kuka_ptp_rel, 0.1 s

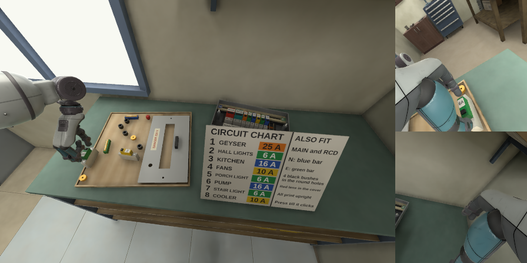R joints 81 112 -41 131 -100 74 -122, 470 -547 409, 0 0 -100, 87 -49 0, 119, tips 21 -14 152, 30 130 154, 6 130 155. L joints 111 73 -107 103 103 -103 -150, 496 491 85, 0 0 -100, 100 -1 0, 33, tips 21 -21 153, 21 -95 155, 9 -54 93. Torso joints 469. Base. Head 3 52. Camera 197 4 623, 62 3 -79, 5 -100 0

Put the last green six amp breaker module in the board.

R: PTP_REL {A1 -0.04, A2 -0.01, A3 -0.07, A4 0.02, A5 -0.06, A6 -0.04, A7 0.03}
L: PTP_REL {A1 -0.62, A2 -0.13, A3 0.20, A4 -0.23, A5 -0.23, A6 0.29, A7 -0.12}
L: GRIP(20.9)
L: SET_thumb({thumb_x 0.0, thumb_y -1.8, thumb_z 0.0})
